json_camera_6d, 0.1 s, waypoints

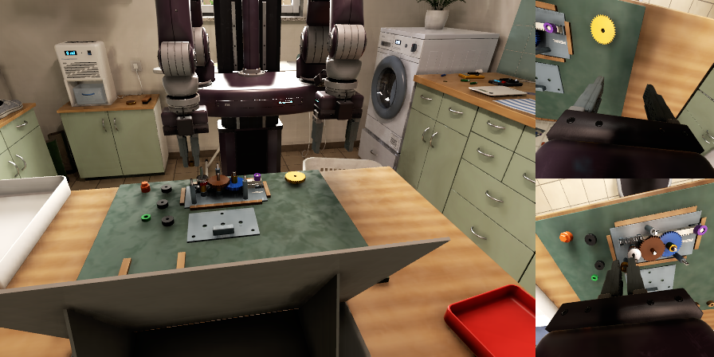R -179 -43 740, 0 87 49, 98 -9 16, 14. L 152 -77 740, -2 87 49, 99 -6 15, 70. Base. Camera 444, 1 -87 -49
{"right": {"position": [-0.179, -0.043, 0.740], "rotation": [-0.180, -0.485, 0.856, 0.984, -0.090, 0.157], "gripper": 0.014}, "left": {"position": [0.152, -0.077, 0.740], "rotation": [-0.161, -0.491, 0.856, 0.987, -0.059, 0.151], "gripper": 0.070}, "base": [0.000, 0.000, 0.000]}

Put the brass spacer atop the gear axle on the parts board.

{"right": {"position": [-0.290, 0.027, 0.757], "rotation": [-0.171, -0.488, 0.856, 0.985, -0.080, 0.151], "gripper": 0.000}, "left": {"position": [0.152, -0.076, 0.740], "rotation": [-0.161, -0.490, 0.856, 0.987, -0.060, 0.151], "gripper": 0.070}, "base": [0.001, 0.000, 0.000]}
